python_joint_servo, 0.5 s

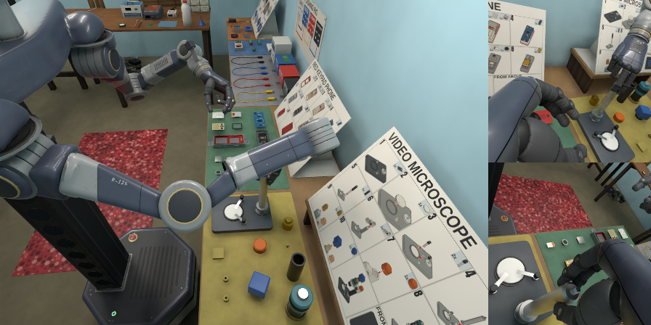R joints 7 78 -54 34 90 -111 -102, 553 -74 179, -2 0 -100, -67 74 2, 16, tips 16 30 125, 24 61 126, 6 61 125, -10 43 56, -22 41 51. L joints -95 -46 110 114 93 -71 27, 425 172 248, -10 -81 -58, -99 12 0, 30, tips 15 -24 124, 24 -69 126, 6 -69 125, -10 -40 66, -22 -39 60. Torso joints 587. Base. Camera 461 -567 739, 5 70 -71, 100 -6 1
right.servo_j([0.121, 1.359, -0.937, 0.598, 1.566, -1.934, -1.774])
right.gripper.move(0.016)
right.move_thumb(0.016, 0.030, 0.125)
right.move_index(0.024, 0.061, 0.126)
right.move_middle(0.006, 0.061, 0.125)
right.move_ring(-0.010, 0.043, 0.056)
right.move_little(-0.022, 0.041, 0.051)
left.servo_j([-1.653, -0.810, 1.921, 1.982, 1.631, -1.243, 0.466])
left.gripper.move(0.030)
left.move_thumb(0.015, -0.024, 0.124)
left.move_index(0.024, -0.069, 0.126)
left.move_middle(0.006, -0.069, 0.125)
left.move_ring(-0.010, -0.040, 0.066)
left.move_little(-0.022, -0.039, 0.060)
torso.move(0.587)
base.move(0.000, 0.000, 0.000)

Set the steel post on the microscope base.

right.servo_j([0.118, 1.345, -0.940, 0.586, 1.556, -1.922, -1.792])
right.gripper.move(0.002)
right.move_thumb(0.019, 0.054, 0.116)
right.move_index(0.021, 0.046, 0.121)
right.move_middle(0.005, 0.052, 0.121)
right.move_ring(-0.010, 0.043, 0.055)
right.move_little(-0.021, 0.041, 0.051)
left.servo_j([-1.653, -0.810, 1.921, 1.981, 1.632, -1.243, 0.465])
left.move_index(0.024, -0.070, 0.126)
left.move_ring(-0.010, -0.041, 0.066)
left.move_little(-0.021, -0.039, 0.060)
